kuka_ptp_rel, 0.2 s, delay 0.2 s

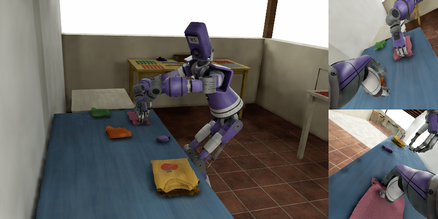R joints 95 17 -72 74 88 -63 -42, 536 68 818, 0 1 -100, 0 100 1, 6, tips 13 42 121, 21 62 124, 4 63 124, -13 61 122. L joints 132 60 -106 79 124 -58 -50, 578 292 944, 0 0 -100, -53 85 0, 36, tips 14 -21 124, 21 -72 125, 4 -72 126, -13 -73 121. Torso joints 373. Base. Camera 946 1940 1560, -27 -91 -32, -96 27 5

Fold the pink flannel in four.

R: PTP_REL {A1 -0.12, A2 0.21, A3 0.07, A4 0.05, A5 0.04, A6 -0.02, A7 -0.21}
R: GRIP(0.0)
R: SET_thumb({thumb_x -0.2, thumb_y 0.9, thumb_z -0.7})
R: SET_index({index_x 0.0, index_y -1.0, index_z -0.2})
R: SET_middle({middle_x 0.9, middle_y -1.7, middle_z -0.4})
R: SET_ring({ring_x 0.0, ring_y -1.1, ring_z 0.1})
L: GRIP(35.9)
